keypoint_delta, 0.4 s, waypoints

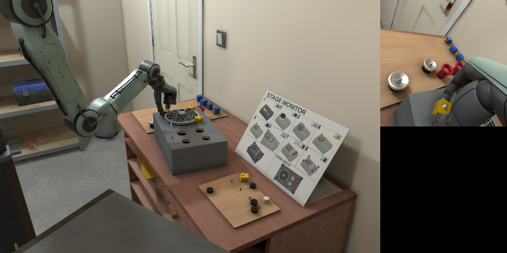R -128 604 1388, 0 100 0, 47 0 88, 12, tips 19 35 148, 20 78 150, 8 54 76, -13 52 68. Base. Camera 747, -1 45 90, 100 2 0

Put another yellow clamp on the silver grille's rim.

R500502500498501496502501504t500499500i500500500m500500500r500500500 B500500500
